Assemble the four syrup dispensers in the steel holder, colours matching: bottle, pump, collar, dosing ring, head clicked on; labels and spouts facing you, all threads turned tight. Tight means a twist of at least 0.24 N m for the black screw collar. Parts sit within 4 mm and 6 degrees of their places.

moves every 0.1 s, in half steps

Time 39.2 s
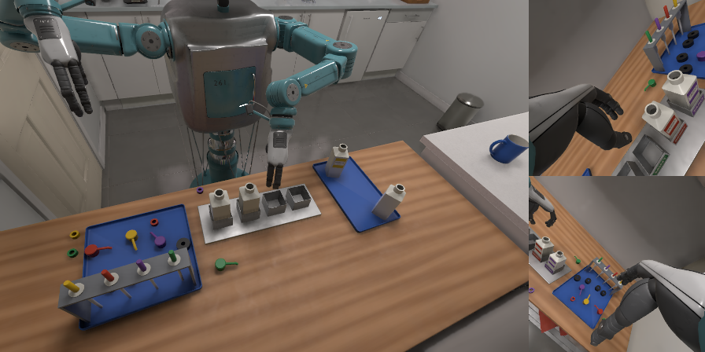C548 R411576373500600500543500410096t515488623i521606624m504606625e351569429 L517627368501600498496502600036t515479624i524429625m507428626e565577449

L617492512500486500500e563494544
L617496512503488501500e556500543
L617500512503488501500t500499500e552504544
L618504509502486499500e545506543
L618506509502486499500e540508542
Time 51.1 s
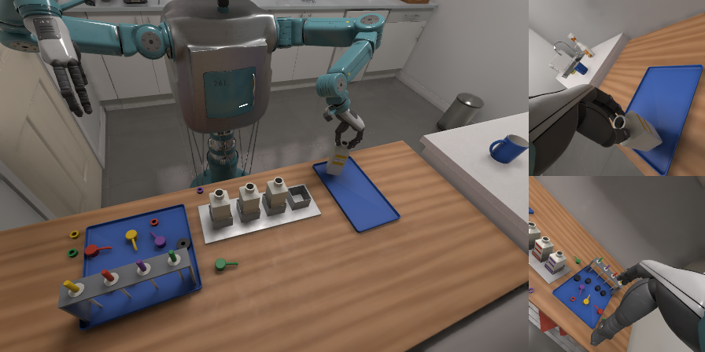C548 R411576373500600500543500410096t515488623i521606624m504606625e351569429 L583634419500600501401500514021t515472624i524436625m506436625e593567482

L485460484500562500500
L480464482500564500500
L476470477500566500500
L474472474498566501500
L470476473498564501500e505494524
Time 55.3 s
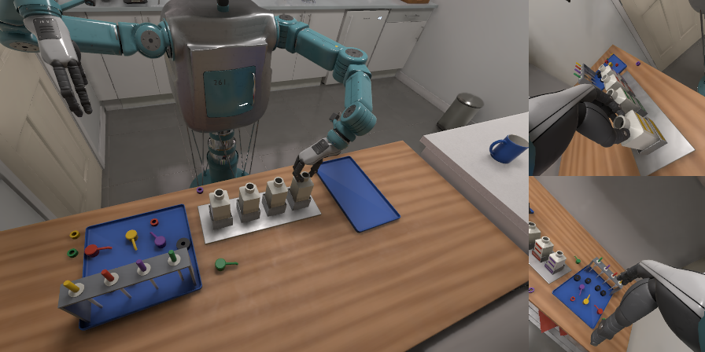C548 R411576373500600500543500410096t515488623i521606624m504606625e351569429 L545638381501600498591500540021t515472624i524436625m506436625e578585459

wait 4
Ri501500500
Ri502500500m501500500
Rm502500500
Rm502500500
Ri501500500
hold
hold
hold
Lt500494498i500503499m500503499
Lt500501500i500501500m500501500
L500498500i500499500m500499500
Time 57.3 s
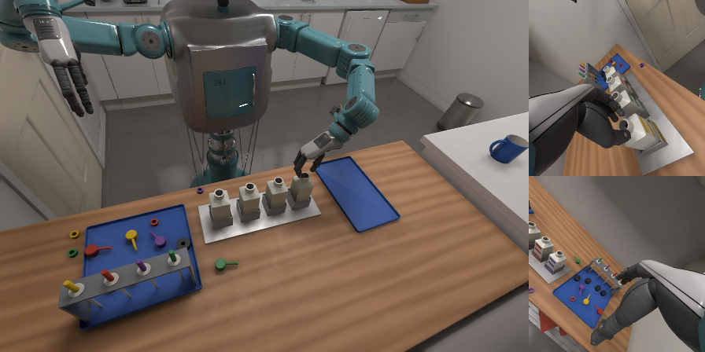C548 R411576373500600500543500410096t515488623i524605624m506606625e351569429 L545631383501600499587499549029t515476624i524432625m506431626e581580462

L517422554501436502500t500508500e558428587
L518432568501434502500e553426597
L520440578501434502500
L522448584501436502500i499499500
L523456586501434502500
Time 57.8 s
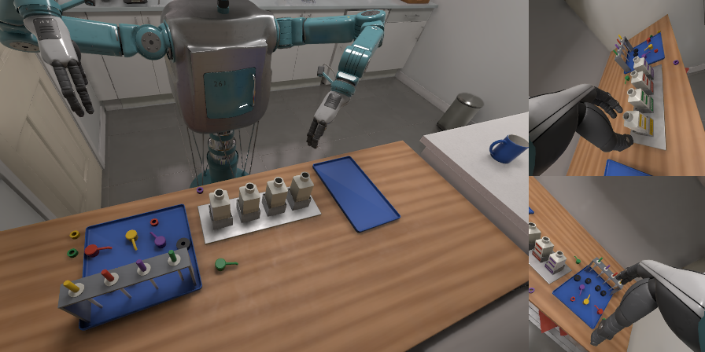C548 R411576373500600500543500410096t515488623i524605624m506606625e351569429 L551613401501600499545500589045t515483624i524424625m506423626e594562487

L525464589503434503500
L526468588501434504500
L527474590501434502500
L527484595503434501500e505492571
L525492591503436501500
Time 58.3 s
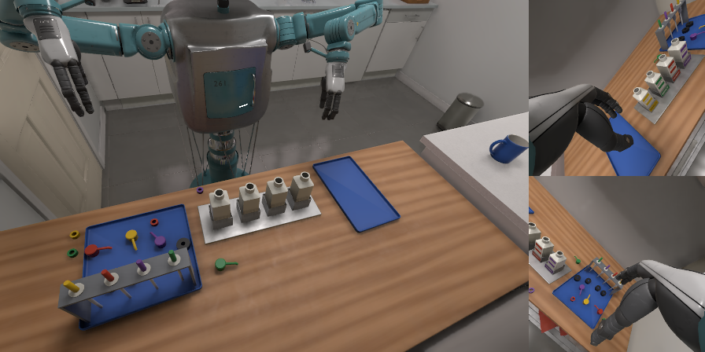C548 R411576373500600500543500410096t515488623i524605624m506606625e351569429 L558605425500600499486501599045t515484624i523423625m506423626e597558510

L520498567502452499500
L514504542504470499500
L508506525504482500500
L504506516503488501500
L502502510
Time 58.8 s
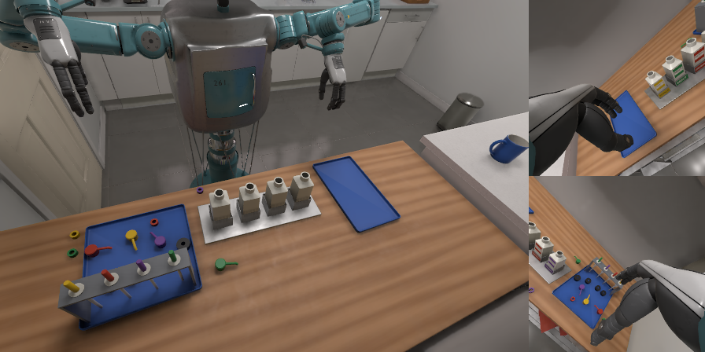C548 R411576373500600500543500410096t515488623i524605624m506606625e351569429 L562605436500600500459500591045t515484624i523423625m506423626e598559517

L501500504500498500500
hold
hold
B500500501
B499498508
B498495520
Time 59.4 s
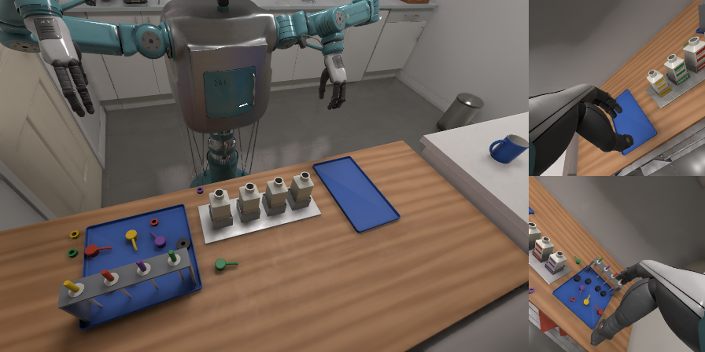C548 R411576373500600500543500410096t515488623i524605624m506606625e351569428 L562605437500600500457500591045t515484624i523423625m506423626e597559518

B498491534
B497488547
B496486558
B496484566
B496482570
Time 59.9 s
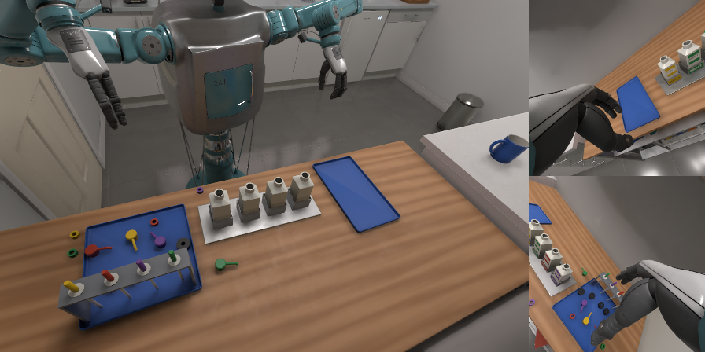C548 R431576364500600500560500420096t515488623i524605624m506606625e360569406 L566605456500600499441500581045t515484624i523423625m506423626e585559541

B496482571
B496483570
B496484565
B496486557
B497488546
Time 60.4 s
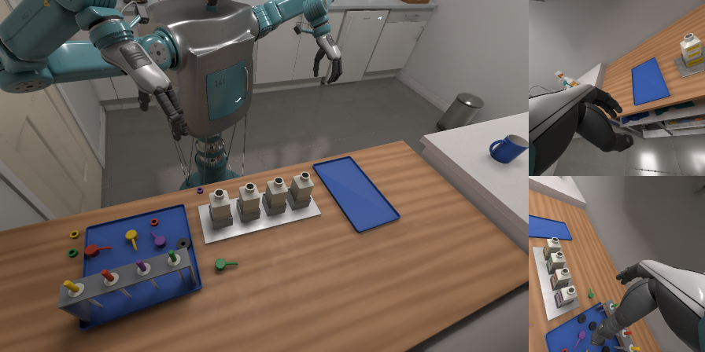C548 R458576357500600500578500438096t515488623i524605624m506606625e379569380 L565605480500600499422500563045t515484624i523423625m506423626e562559568

B498491534
B499495521
hold
hold
hold
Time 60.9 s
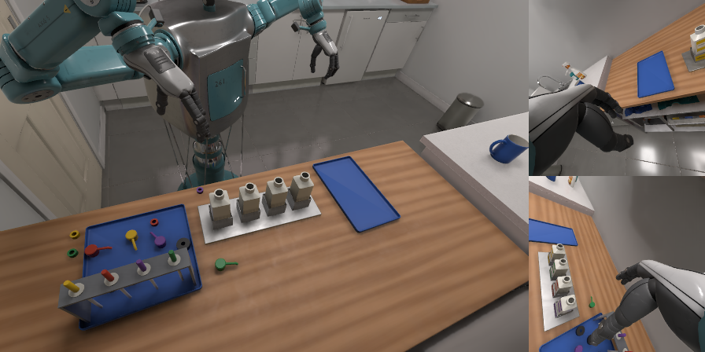C548 R466576356500600500583500444096t515488623i524605624m506606625e386569374 L564606487500600499418500557045t515484624i523423625m506423626e555559574

hold
hold
hold
R492508490t500503501i500493501m500496500
R482518475500502500500t500509501i500488501m500491500
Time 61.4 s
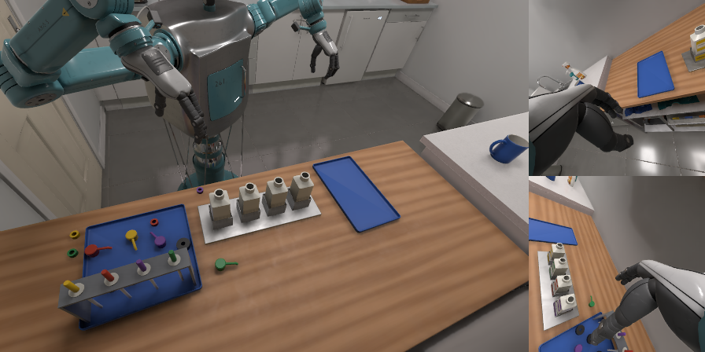C548 R464577355500600500582500443096t515489624i524601625m506604625e386571373 L564605487500600499418500557045t515484624i523423625m506423626e555559574

R462534448500504500500t500511501i500486500m500488500e539610469
R447550426500506500500t500512500i500489500m500488500e546630475
R436564415501508502500t500511500i500488500m500488500e523610497
R431566413499508503500t500512500i500487500m500488500e491572516
R429564414499508503500t500513500i500488500m500488500e477546522
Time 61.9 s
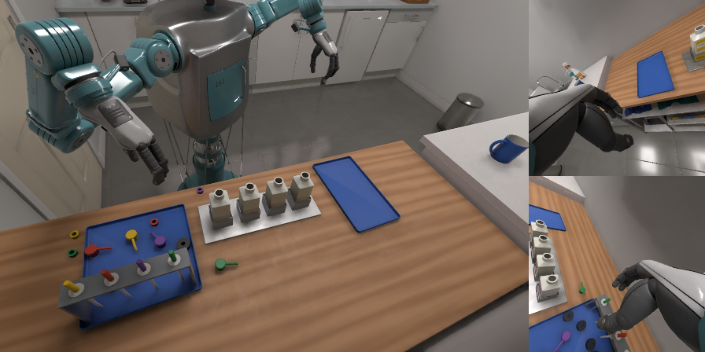C548 R449592335501600501579499439059t515508624i524580625m506585625e392598370 L564606487500600499418500557045t515484624i523423625m506423626e555559574

R431560411499508503500t500512500i500488500m500488500e482536520
R432560409499508503500t500510500i500488500m500488500e493530514
R432562411498508501500t500510500i500489500m500488500e496524510
R432564411496508501500t500510500i500495500m500489500
R432564411496508501500t500510500i500497500m500495500
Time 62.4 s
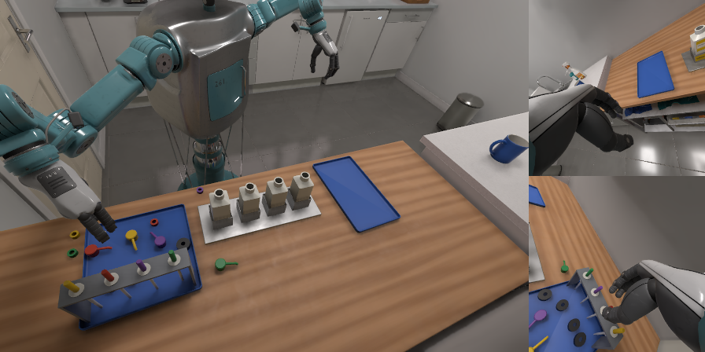C548 R431608311501600501574500433026t515525625i524565625m506566626e389606374 L564605487500600499418500557045t515484624i523423625m506423626e555559574

R435566412499506503500t500504500m500496500
R438564415499506503500t500504500
R453548435496506501500t500505499i500496499m500496499
R469530461t500501500i500499500m500499500
R482518477496502501500t500501500
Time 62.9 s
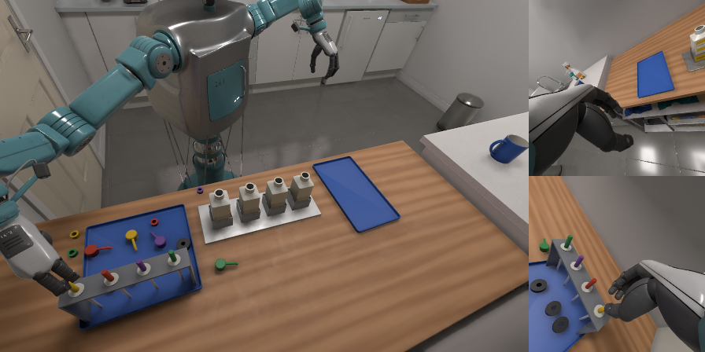C548 R419622295501600501572500430017t515530624i524562625m506563625e390604373 L564605487500600500418500557045t515484624i523423625m506423626e555559574

R490514485498502501500t500499500
R494508490i500501500
hold
hold
hold
R500518500
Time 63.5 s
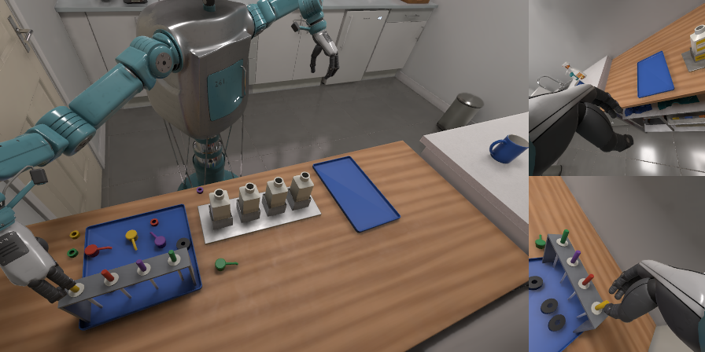C548 R418623294500600500571500430018t515530624i524564625m506563625e390603373 L564605487500600500418500557045t515484624i523423625m506423626e555559574

R500534500501502502500t500502500i500498500m500499500
R500540500t500504499m500498499
R500534500t500502500m500498500
R500524500t500504500i500495500m500495500
R500510500i500495500
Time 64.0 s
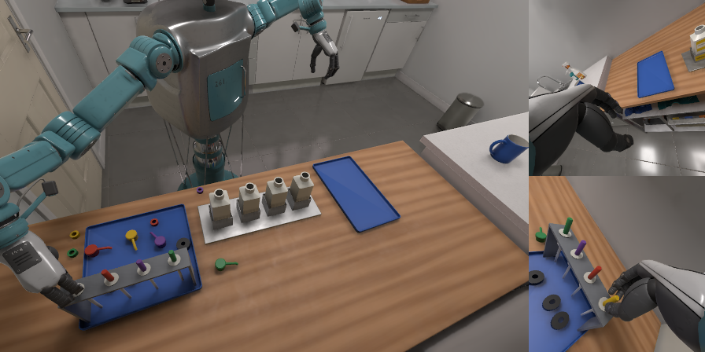C548 R418631294499600500571501429013t515533624i524561625m506561625e391608374 L564605487500600500418500557045t515484624i523423625m506423626e555559574

R500504500t500503500i500495500m500495500
Rt500503500i500495500m500495500
Rt500503500i500495500m500495500
Rt500499500i500494500m500495500
Rt500503499i499498499m500499499
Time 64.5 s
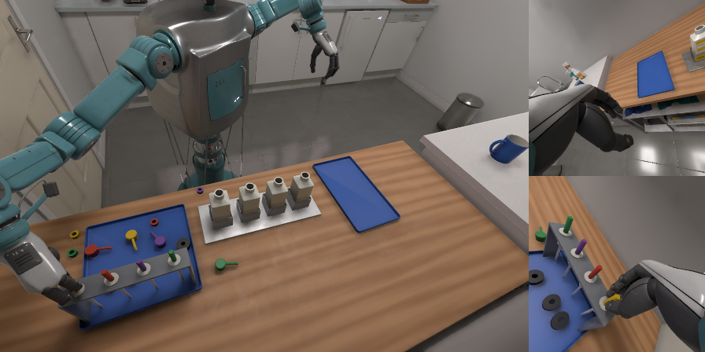C548 R418632294500600500571500429004t515535625i524554626m506554626e391608374 L564605487500600500418500557045t515484624i523423625m506423626e555559574

Rt501508497i499497498m500498498
R500500500t501514496i499497498m500497498
R500488500i499496498m500496498
R500468500t501511497i498494498m500495498
R500430500m500494497
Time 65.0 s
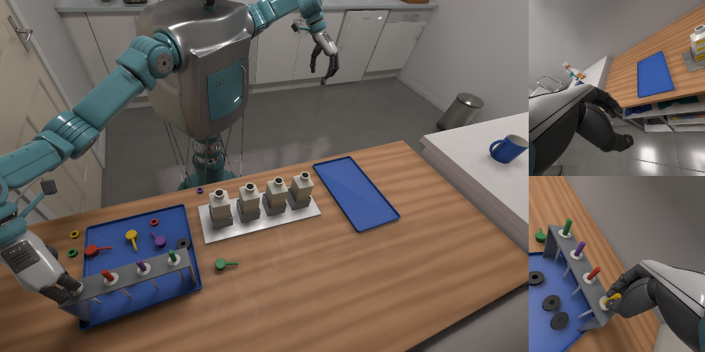C548 R418629294500600500571501429001t516538624i524555626m506554625e390607374 L564605487500600500418500557045t515484624i523423625m506423626e555559574

R500396500
R501378502
R500380506
R503396529
R511422556
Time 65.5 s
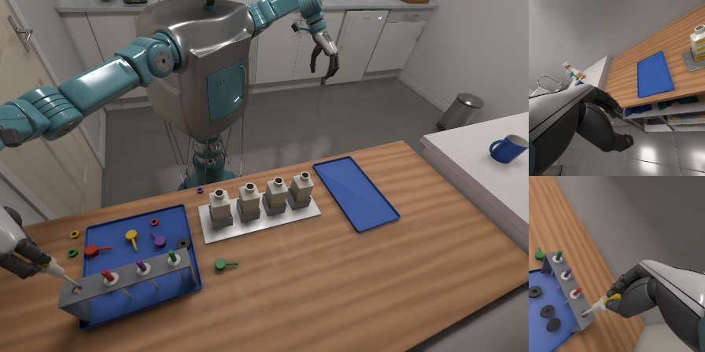C548 R418600296499600500571501429002t516537624i524555626m507554625e389589370 L564605487500600500418500557045t515484624i523423625m506423626e555559574

R536468574
R562510581
R580538576
R587548569e502560516
R593548562e498542516
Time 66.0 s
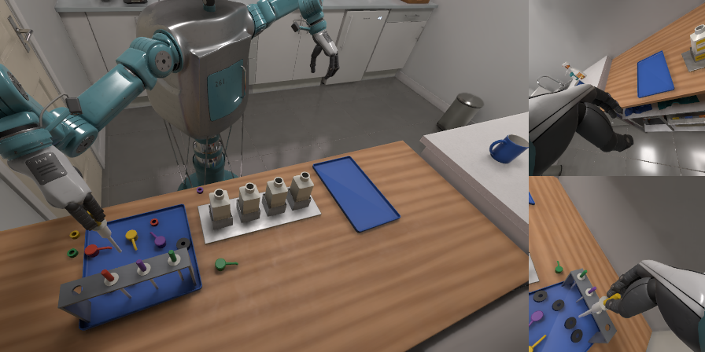C548 R434601316499600499570500429002t516537624i524555626m507554625e391605373 L564606487500600500418500557045t515484624i523423625m506423626e555559574

R600544557e503526507
R607534554
R610526551
R612518548
R612516548e517456478
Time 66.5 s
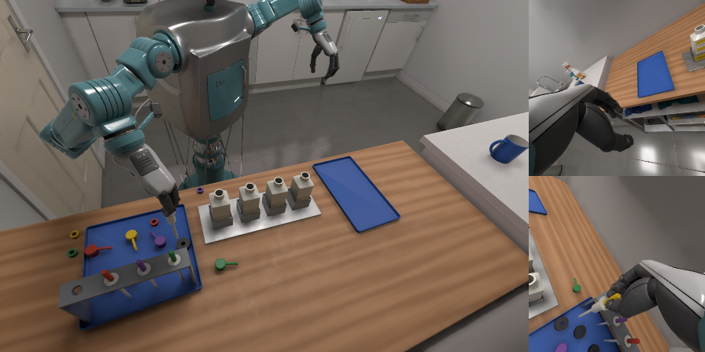C548 R462609330498600500570501429002t516537624i524555626m507554625e393603371 L564605487500600500418500557045t515484624i523423625m506423626e555559574

R601512544e527456476
R586508537e536470477
R580502535
R592488541
R603472548
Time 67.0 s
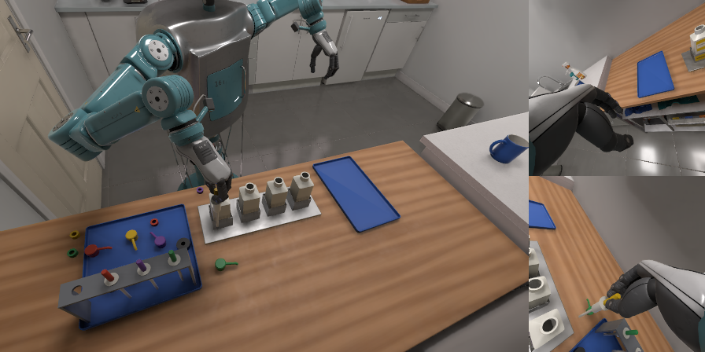C548 R486610340499600500570501429002t516537624i524555626m507554625e408600365 L564605487500600500418500557045t515484624i523423625m506423626e555559574

R606458551499498498500e628502482
R602450552e611466486
R598450552e596444492
R598452552e590438499
R598460558e589440508
